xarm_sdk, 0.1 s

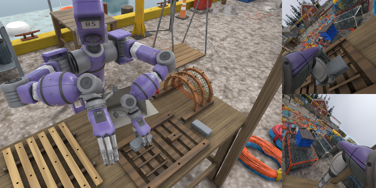R 633 -243 385, 25 -10 -96, 93 -26 27, 96, tips 15 -12 123, 21 106 124, 4 106 125, -13 107 122. L 503 0 101, 0 5 -100, -100 -7 0, 44, tips 14 -17 124, 23 -76 126, 6 -76 125, -10 -43 56. Base. Camera 1006 -425 962, -59 49 -64, 62 78 2
right.set_servo_cartesian([632.7, -243.2, 385.2, 164.4, 1.4, 74.1])
right.set_gripper_position(850)
right.move_thumb(15.1, -12.1, 123.1)
right.move_index(21.1, 105.7, 124.2)
right.move_middle(4.0, 106.4, 125.3)
right.move_ring(-12.5, 106.7, 121.6)
left.set_servo_cartesian([502.9, 0.5, 101.0, -180.0, 3.0, -86.1])
left.set_gripper_position(392)
left.move_thumb(14.4, -16.9, 124.0)
left.move_index(23.2, -76.1, 125.7)
left.move_middle(5.9, -76.3, 125.2)
left.move_ring(-10.0, -42.9, 55.8)
base.move(0.0, 0.0, 0.0)

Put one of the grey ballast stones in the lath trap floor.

right.set_servo_cartesian([632.5, -242.9, 384.8, 164.4, 1.4, 74.1])
right.move_thumb(14.9, -12.0, 123.1)
right.move_index(21.1, 105.6, 124.3)
right.move_middle(3.9, 106.3, 125.3)
right.move_ring(-12.6, 106.7, 121.6)
left.set_servo_cartesian([499.0, -4.3, 78.9, -180.0, 3.2, -89.8])
left.set_gripper_position(264)
left.move_thumb(15.8, -43.8, 118.0)
left.move_index(22.8, -61.8, 122.3)
left.move_middle(5.6, -62.8, 121.3)
left.move_ring(-10.0, -43.0, 55.9)
base.move(0.0, 0.2, 0.0)
